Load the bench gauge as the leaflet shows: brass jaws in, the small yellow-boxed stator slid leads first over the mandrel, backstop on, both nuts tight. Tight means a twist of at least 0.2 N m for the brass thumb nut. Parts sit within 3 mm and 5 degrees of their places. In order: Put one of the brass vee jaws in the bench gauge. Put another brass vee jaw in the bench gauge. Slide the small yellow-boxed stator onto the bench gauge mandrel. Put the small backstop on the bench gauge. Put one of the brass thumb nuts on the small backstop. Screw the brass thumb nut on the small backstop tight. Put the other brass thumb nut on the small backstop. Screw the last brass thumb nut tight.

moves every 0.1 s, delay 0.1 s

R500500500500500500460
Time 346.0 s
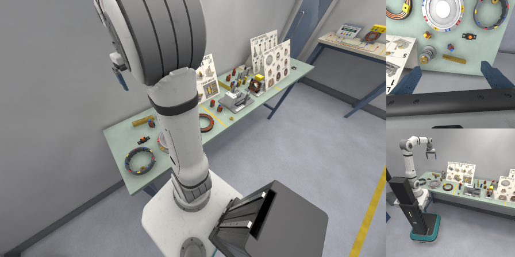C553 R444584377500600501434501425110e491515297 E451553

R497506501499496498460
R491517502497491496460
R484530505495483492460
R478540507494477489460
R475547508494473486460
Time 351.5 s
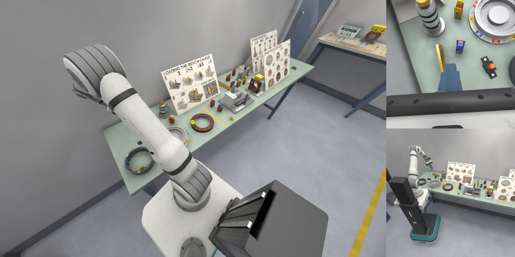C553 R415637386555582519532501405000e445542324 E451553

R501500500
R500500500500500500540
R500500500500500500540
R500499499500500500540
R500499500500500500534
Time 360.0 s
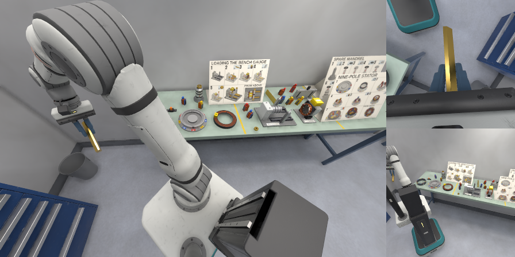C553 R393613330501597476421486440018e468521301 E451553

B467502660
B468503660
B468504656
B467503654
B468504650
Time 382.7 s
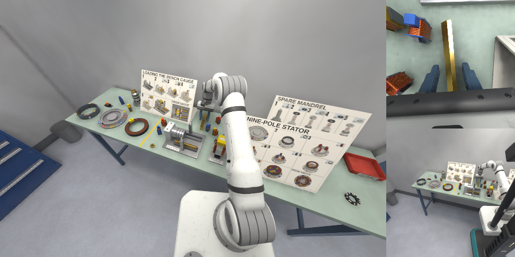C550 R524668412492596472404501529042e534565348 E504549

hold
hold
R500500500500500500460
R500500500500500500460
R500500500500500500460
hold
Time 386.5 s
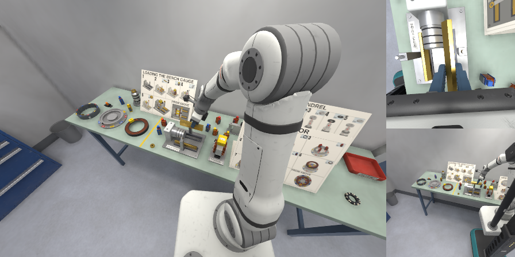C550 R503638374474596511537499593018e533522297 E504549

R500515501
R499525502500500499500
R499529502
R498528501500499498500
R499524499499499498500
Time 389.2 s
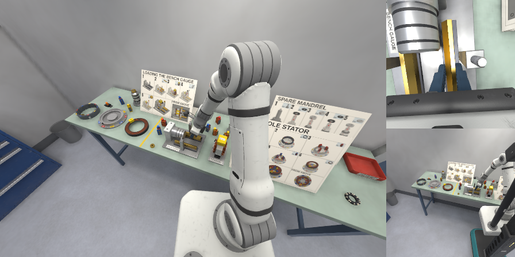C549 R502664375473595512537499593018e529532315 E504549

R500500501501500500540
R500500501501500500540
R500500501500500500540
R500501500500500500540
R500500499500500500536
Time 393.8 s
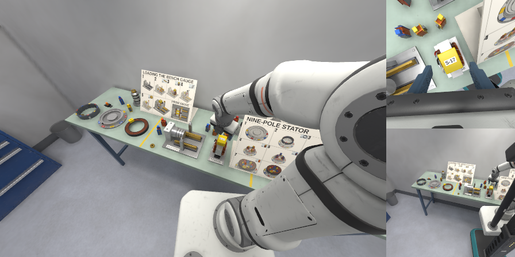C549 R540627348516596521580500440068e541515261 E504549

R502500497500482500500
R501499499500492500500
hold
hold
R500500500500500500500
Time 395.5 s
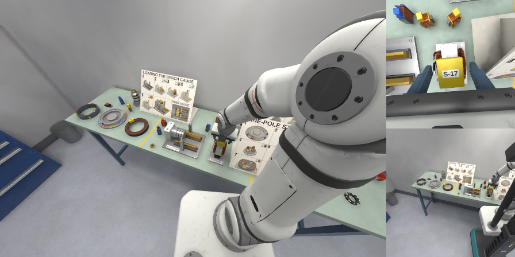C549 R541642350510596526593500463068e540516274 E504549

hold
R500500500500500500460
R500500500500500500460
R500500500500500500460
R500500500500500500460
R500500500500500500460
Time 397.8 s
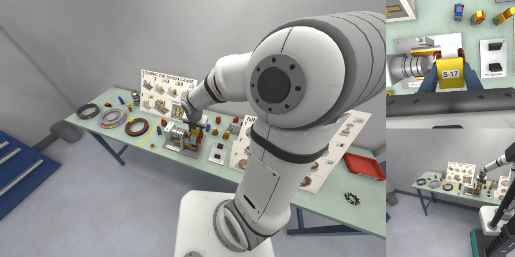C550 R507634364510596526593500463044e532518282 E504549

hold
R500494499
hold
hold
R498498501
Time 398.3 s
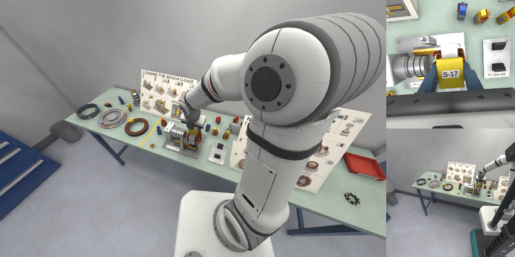C550 R506635364510596526593500463044e530518284 E504549

R495501502
R491504504
R488504505
R487502505
R486499504
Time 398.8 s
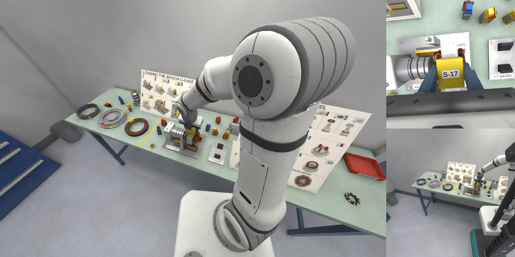C550 R502638366510596526593500463044e528520288 E504549

R485496504
R485495505
R484495505
R484496505
R484496505
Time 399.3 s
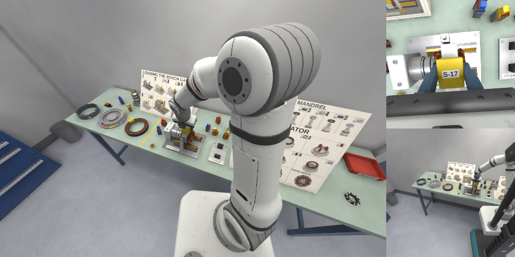C550 R494639369510596526593500463044e524521292 E504549

R485495505
R484495505
R485495504
R487495504
R490495503
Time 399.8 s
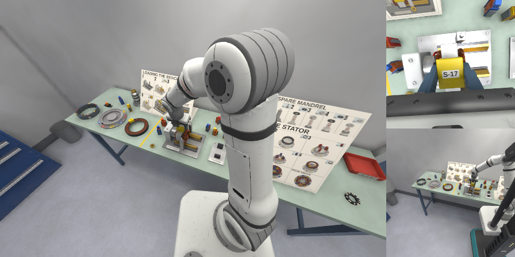C550 R487639372510596526593500463044e520523295 E504549

R492495502
R493495501
R494495501
R496495501
R498495500
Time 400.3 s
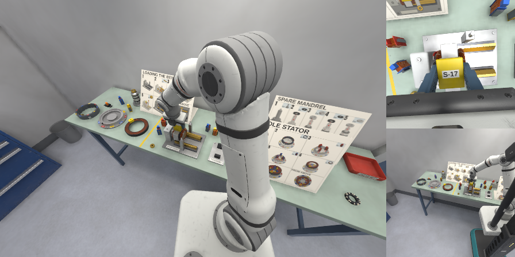C550 R483639374510596526593500463044e517525297 E504549

hold
hold
R498499500500500501512
hold
hold
R498499500501500501500
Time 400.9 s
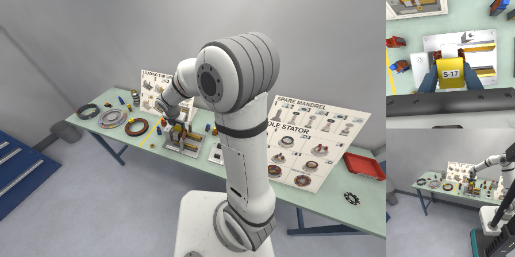C549 R483639374510596526593500463049e517525298 E504549

R501501499
hold
R501497499
R500490498
R501481498500501500500
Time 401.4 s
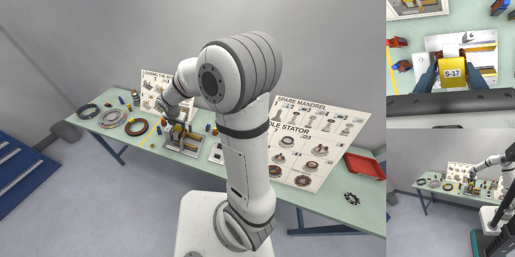C550 R483638374510596526593501463056e517525297 E504549

R503474498500503500500
R509473500500509500500
R517475501500516500500
R528483503499526500500
R537491506500535499500
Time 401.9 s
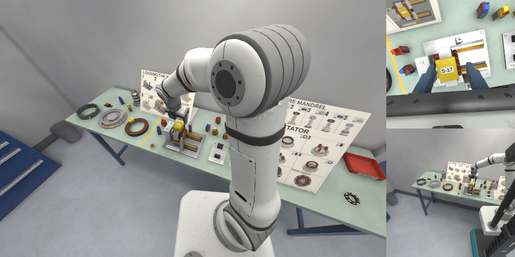C549 R487626374513596525586501449056e521522292 E504549

R545498508500542499500
R550503508500546498500
R553504507500549498500
R553505507500550498500
R551505507500550498500
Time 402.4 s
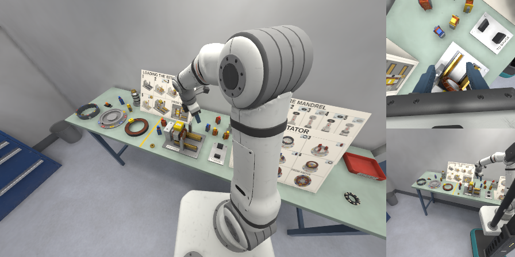C549 R511626377528596508527500404056e525523297 E504549

R551505507500549498500
R550505507500549498500
R549505507500549499500
R548506507499549499500
R547506508499549499500
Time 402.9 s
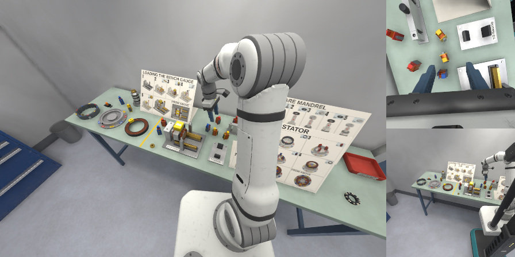C549 R536629380525595483445500417056e533527308 E504549

R547505508499549499500
R546505509499548499500
R546505509499548499500
R546506510499548499500
R545505510499548500500
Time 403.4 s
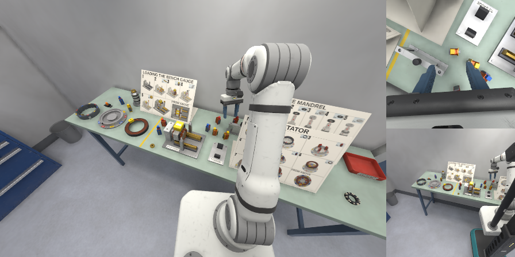C550 R560632384504595468401500487056e546533319 E504549

R544505510499547500500
R540504510499542500500
R534504508499534500500
R523502505499523500500
R511501502500511500500
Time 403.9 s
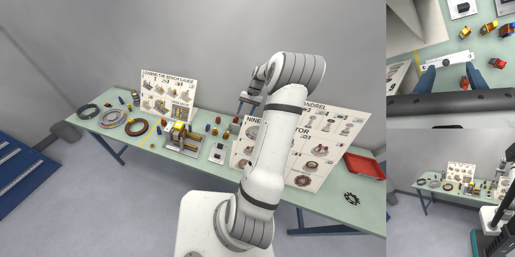C550 R580634388481594471416500555056e561540324 E504549

hold
hold
hold
R498507497500500500488
R497516493
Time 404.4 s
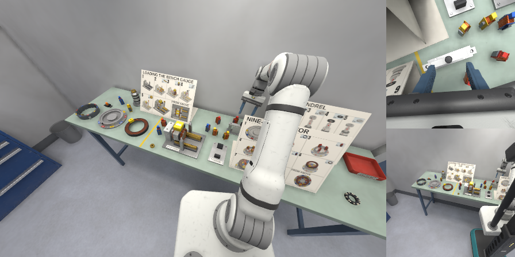C549 R581635388480594473420500559056e564541324 E504549

R497524490
R497527490500500501500
R498526491
R498523494
R499517497
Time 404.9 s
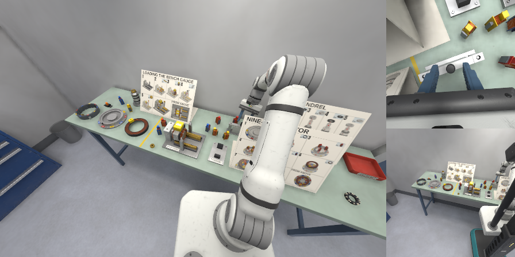C549 R580647384479594473420499560044e564542325 E504549

R499512499
R500506500
hold
hold
R500499500500500500460
R500500500500500500460
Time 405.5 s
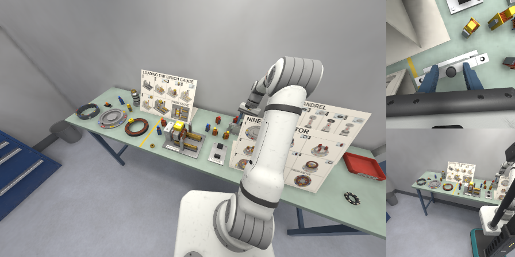C549 R579651383479594473420499560044e565543327 E504549

R500500500500500500460
R500500499500500500466
hold
hold
hold
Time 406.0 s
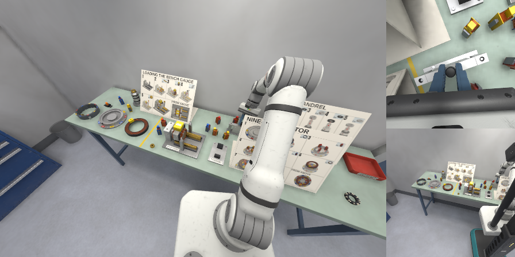C550 R579651383479594473420499560017e565543327 E504549

hold
R500499500
R500494500
R500487500
R500476500
R499468500
R495463502500503500500
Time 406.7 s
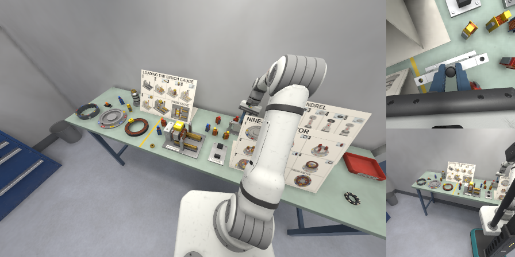C550 R579645383479594473420499560017e564542325 E504549

R488464504500506500500
R478469507500512500500
R468474508500517500500
R456481510500524499500
R446486510500529499500
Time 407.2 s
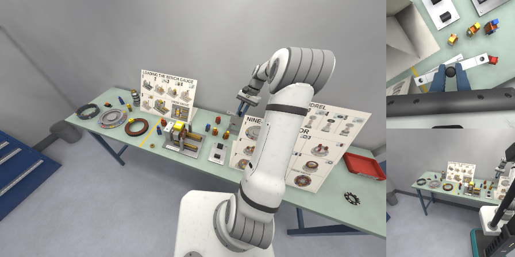C550 R569630386474594477432499574017e560536319 E504549

R439490507500533500500
R437491502500535501500
R437491495500536501500
R438492488500536500500
R441492481500534500500
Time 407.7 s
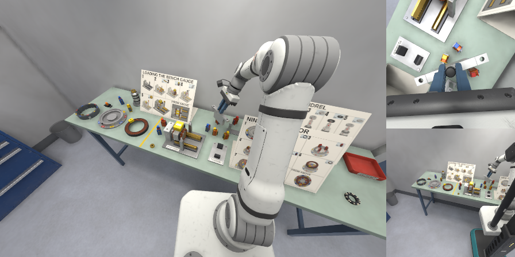C550 R539626388466594495484499599017e549528311 E504549

R443493475500533500500
R447493469500532500500
R450494465499530500500
R456498466499526500500
R461502470500523500500
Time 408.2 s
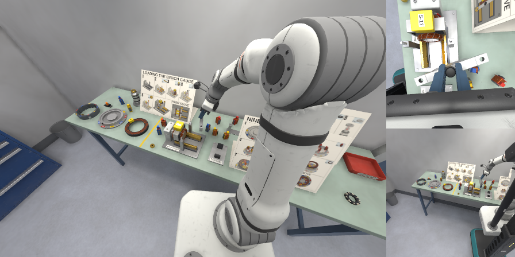C549 R512623375469594513538499592017e539519290 E504549

R467508477500518501500
R472510483500513501500
R482514491500507501500
R489514498500503500500
R496510500
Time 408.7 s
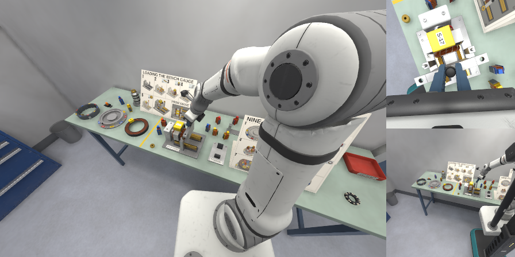C549 R498628367473594521559499581017e535517282 E504549

R499503501
hold
hold
R496501502501500500500
R492502503
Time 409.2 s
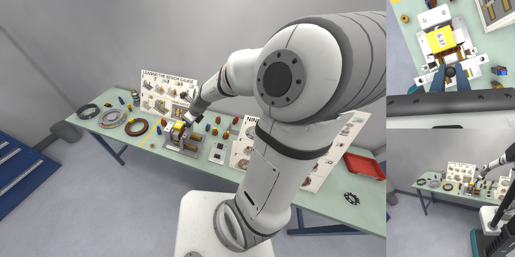C549 R497630367473594521559499580017e534518284 E504549

R489505504502500500500
R489506504
R493508503
R497508501
R500508500
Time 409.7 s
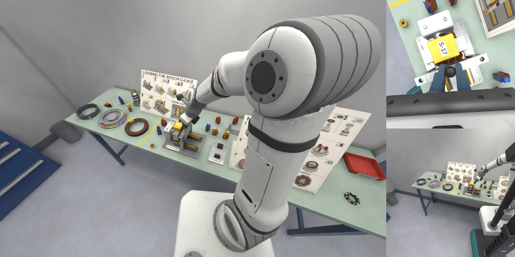C550 R492633369473594523559498580017e532519287 E504549

R501508499
R500509500
R500511500
R500510499
R500507499
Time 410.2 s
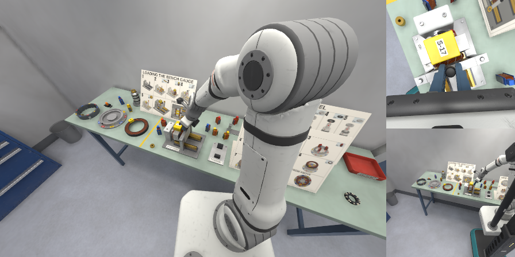C550 R492639369473594523559498580017e531520291 E504549

R500503500
hold
hold
R500501500501500500520
hold
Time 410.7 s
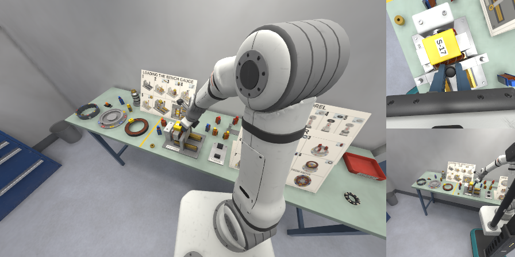C549 R492640369472594522559498581017e530520292 E504549

hold
hold
hold
hold
R501499500
R502494499
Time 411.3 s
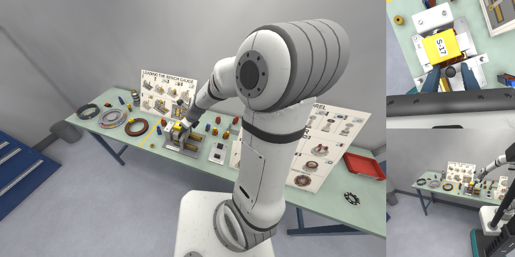C549 R492640369473593523559498580037e530520292 E504549

R503486497
R502477496500498500500
R500471496500494499500
R496469496499487498500
R491471495499480497500
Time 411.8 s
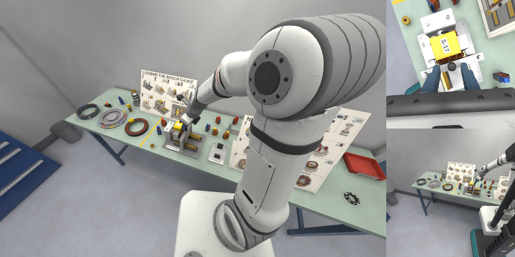C549 R493631368472594522555497583037e532519286 E504549

R485475494499472497500
R481480493499464497500
R477484493499458496500
R476488494499455495500
R475491494500453495500
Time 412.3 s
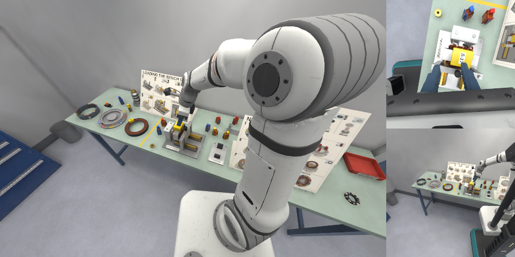C549 R484620365471596503501497600037e532518286 E504549

R475494494501452496500
R475498494502452496500
R476503494503452496500
R476508496503452496500
R475512497504451497500
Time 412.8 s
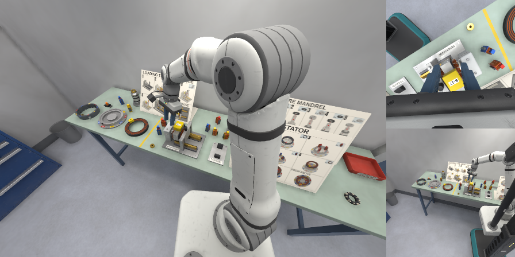C549 R472619362485598487426497568037e523522294 E504549

R475517497504450498500
R474522497505450499500
R474528498505450500500
R473533498506450501500
R473538498505450502500
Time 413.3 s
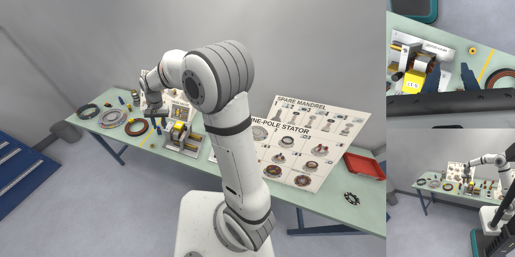C549 R459630361500599488401499488037e511528301 E504549

R472540498505449503500
R472543499505450503500
R473543498505452503500
R477537497504460503500
R482529498502469503500
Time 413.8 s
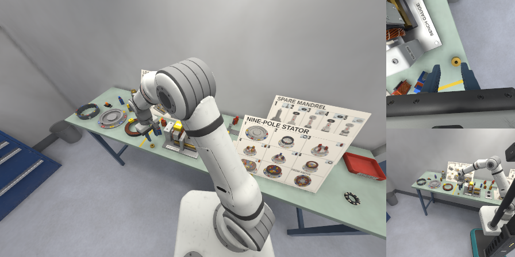C549 R445650360502600498444500417037e498537306 E504549

R490516499501482503500
hold
hold
hold
hold
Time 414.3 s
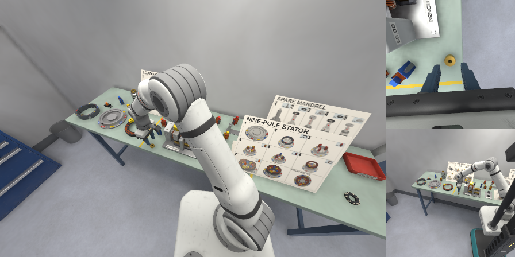C549 R441656360500600500464500407037e494540308 E504549

R499510501500500500509
R498521501
R497530502500500499500
R497530502
R498524501
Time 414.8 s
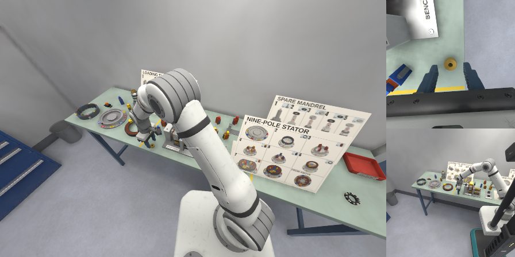C550 R441665360500600500464500407046e491544310 E504549

R499517501
R500508500
R500503500
hold
hold
R500500500500500500460
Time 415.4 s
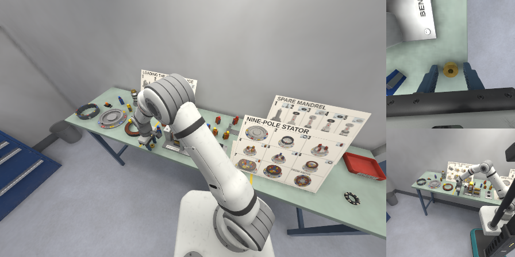C549 R440671361500600500464500407046e488548313 E504549

R500500500500500500460
R500500500500500500460
R500500500500500500460
R500499500500500500467
hold
hold
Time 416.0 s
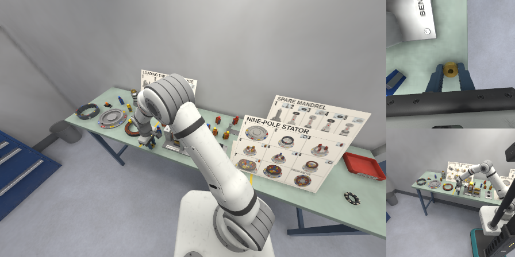C549 R440671361500600500464500407026e488548313 E504549

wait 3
R500497499
R500491499
R502483500500497500500
R505473500500493500500
R511466499500486500500
